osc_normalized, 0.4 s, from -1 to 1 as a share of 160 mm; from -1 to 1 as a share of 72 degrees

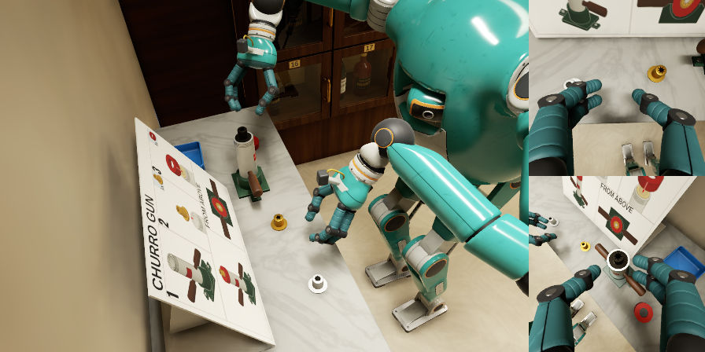R 530 -105 213, 45 43 -78, 69 -73 0, 42, tips 0 -30 145, 12 29 147, -12 29 147. L 499 168 77, 58 -10 -81, -17 -99 0, 40, tips 0 29 146, 12 -28 147, -12 -28 147. Base. Camera 733 627 711, -21 -69 -69, -93 37 -9

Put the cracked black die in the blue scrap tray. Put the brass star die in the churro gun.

[0.000, 0.000, 0.000, 0.000, 0.000, 0.000, 0.33, 0.000, 0.000, 0.000, 0.000, 0.000, 0.000, 0.000, 0.000, 0.000, 0.005, -0.046, 0.001, -0.005, -0.005, -0.014, 0.36, 0.000, 0.000, 0.000, 0.000, 0.000, 0.000, 0.000, 0.000, 0.000, 0.000, 0.000, 0.000]
